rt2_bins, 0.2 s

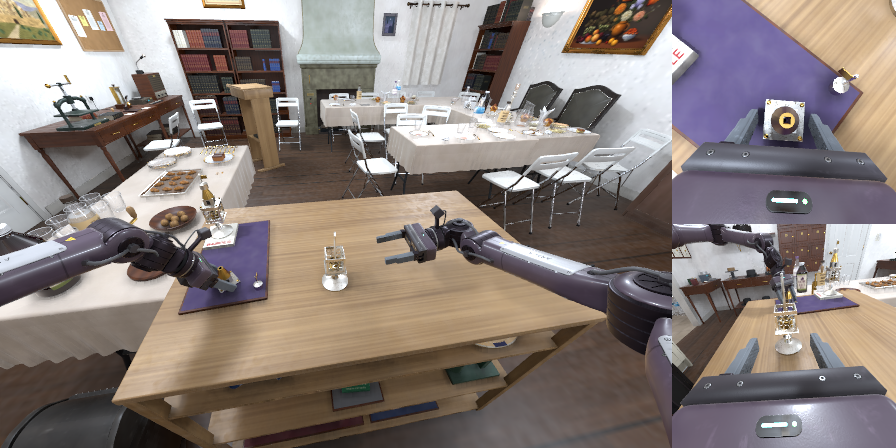R 601 -118 122, -15 97 -18, 99 15 -1, 74. L 556 341 30, 36 -33 -87, -67 -74 0, 74. Base. Camera 144 4 555, 80 2 -61, 3 -100 0

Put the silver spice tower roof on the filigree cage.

0 128 128 128 128 128 128 83 128 128 127 128 128 128 84 128 128 128
